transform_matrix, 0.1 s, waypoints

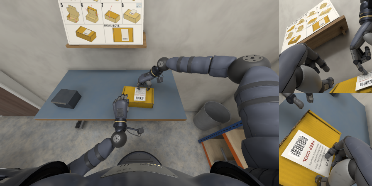R 556 -30 932, -4 -2 -100, 12 99 -3, 25, tips 15 22 124, 13 80 126, 6 43 75, -10 40 66, -21 39 59. L 449 75 973, 89 -8 -44, -45 -10 -89, 5, tips 15 -32 124, 16 -61 125, 6 -44 74, -10 -40 66, -22 -39 59. Base. Head 0 52. Camera 125 1 1436, 62 0 -79, 0 -100 0
right matrix: -0.992 0.123 -0.040 0.556 0.124 0.992 -0.022 -0.030 0.037 -0.026 -0.999 0.932; gripper: 0.025; thumb: 0.015 0.022 0.124; index: 0.013 0.080 0.126; middle: 0.006 0.043 0.075; ring: -0.010 0.040 0.066; little: -0.021 0.039 0.059
left matrix: -0.028 -0.449 0.893 0.449 -0.991 -0.103 -0.083 0.075 0.130 -0.888 -0.442 0.973; gripper: 0.005; thumb: 0.015 -0.032 0.124; index: 0.016 -0.061 0.125; middle: 0.006 -0.044 0.074; ring: -0.010 -0.040 0.066; little: -0.022 -0.039 0.059
base: 0.000 0.000 0.000
head: 0.000 0.906

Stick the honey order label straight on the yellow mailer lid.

right matrix: -0.991 0.118 -0.070 0.554 0.120 0.992 -0.027 -0.032 0.066 -0.036 -0.997 0.918; gripper: 0.023; index: 0.014 0.076 0.126; ring: -0.010 0.041 0.065; little: -0.021 0.039 0.058
left matrix: -0.019 -0.452 0.892 0.457 -0.993 -0.096 -0.070 0.142 0.117 -0.887 -0.447 0.994; gripper: 0.004; thumb: 0.015 -0.033 0.124; index: 0.016 -0.060 0.125; middle: 0.006 -0.044 0.075; little: -0.021 -0.039 0.060
head: 0.015 0.901
